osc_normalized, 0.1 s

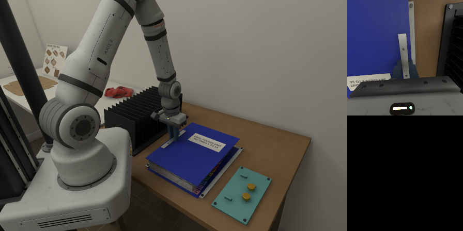R 338 261 65, -1 0 -100, -67 74 1, 17. Base. Camera 275 -510 609, 8 87 -49, 99 -14 -8

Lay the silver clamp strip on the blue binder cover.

[0.000, 0.000, 0.000, 0.000, 0.000, 0.000, 0.36, 0.000, 0.000, 0.000]
